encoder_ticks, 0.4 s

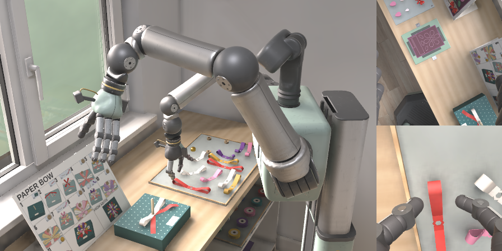R joints 103 73 -127 111 -69 -8 -116, 398 -445 61, -4 -8 -100, -46 -88 9, 36, tips 0 -27 145, 23 103 129, 0 26 146, -23 100 131. L joints 155 14 -132 86 -79 37 -94, 589 196 551, 37 23 -90, 52 -85 0, 126, tips 0 76 145, 23 -74 147, 0 -74 147, -23 -74 147. Torso joints 730. Base. Camera 339 1317 1167, 0 -89 -45, -100 0 -1
3216,2879,598,3312,1257,1962,725,36,0,-27,145,23,103,129,0,26,146,-23,100,131,3813,2204,549,3030,1150,2468,980,126,0,76,145,23,-74,147,0,-74,147,-23,-74,147,730,0,0,2048

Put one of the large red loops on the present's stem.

3169,2865,607,3289,1291,1950,717,25,0,-21,145,23,103,129,0,21,146,-23,102,129,3816,2199,547,3021,1146,2475,972,126,0,76,145,23,-74,147,0,-74,147,-23,-74,147,725,0,0,2048
